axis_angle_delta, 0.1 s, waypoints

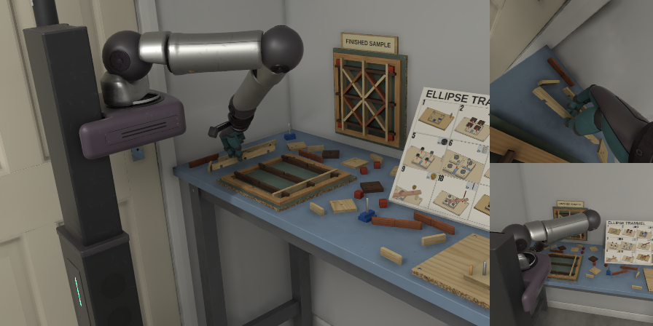R 438 157 914, 29 5 -95, 2 100 6, 3, tips 15 37 124, 24 55 126, 7 56 125, -10 41 57, -22 41 53. Base. Camera -475 -1225 1508, 53 78 -35, 81 -59 -8

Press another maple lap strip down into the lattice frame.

position: -0.9 -2.1 3.5; rotation: -0.46 0.69 0.55 0.1; gripper: 0.0; thumb: 0.2 1.6 -0.6; index: -0.2 -0.9 -0.3; middle: -0.1 -0.6 -0.3; ring: 0.0 0.0 0.0; little: 0.0 0.1 -0.2
base: 0.0 -0.1 0.0
